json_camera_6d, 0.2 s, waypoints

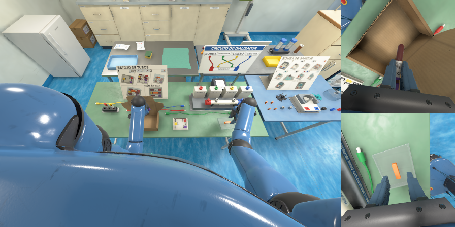R 473 47 883, 0 48 88, 0 88 -48, 40. L -195 -4 849, -7 27 96, -56 -81 18, 15. Base. Camera 1714, 0 -48 -88
{"right": {"position": [0.473, 0.047, 0.883], "rotation": [1.000, -0.003, 0.002, 0.003, 0.878, -0.479], "gripper": 0.040}, "left": {"position": [-0.195, -0.004, 0.849], "rotation": [-0.827, 0.523, -0.208, -0.558, -0.810, 0.181], "gripper": 0.015}, "base": [0.000, 0.000, 0.000]}

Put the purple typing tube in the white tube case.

{"right": {"position": [0.473, 0.047, 0.883], "rotation": [1.000, -0.002, 0.003, 0.003, 0.878, -0.479], "gripper": 0.040}, "left": {"position": [-0.143, 0.002, 0.853], "rotation": [-0.873, 0.407, -0.269, -0.471, -0.846, 0.251], "gripper": 0.012}, "base": [0.000, 0.000, 0.000]}
